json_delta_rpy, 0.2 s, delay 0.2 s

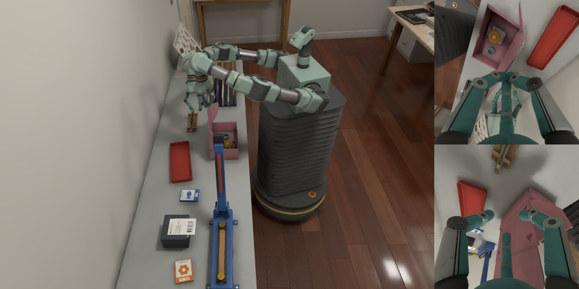R 604 -51 205, 2 30 -96, -97 24 6, 51, tips 0 -34 147, 29 17 147, -29 16 147. L 572 93 316, -7 -5 -100, 71 70 -8, 0, tips 0 7 147, 6 -4 148, -7 -4 147. Base. Camera 748 1263 1175, -13 -71 -69, -97 24 -7

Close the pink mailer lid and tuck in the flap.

{"right": {"position": {"x": 0.1, "y": 0.4, "z": 0.0}, "grip": 0.82, "thumb": {"thumb_x": 0.0, "thumb_y": -11.8, "thumb_z": 0.2}, "index": {"index_x": 11.0, "index_y": 6.6, "index_z": 0.3}, "middle": {"middle_x": -11.1, "middle_y": 5.9, "middle_z": 0.3}}, "left": {"position": {"x": -8.0, "y": 1.7, "z": -3.1}, "rotation": {"roll": -0.9, "pitch": -3.3, "yaw": 0.0}, "thumb": {"thumb_x": 0.0, "thumb_y": 1.1, "thumb_z": 0.9}}}
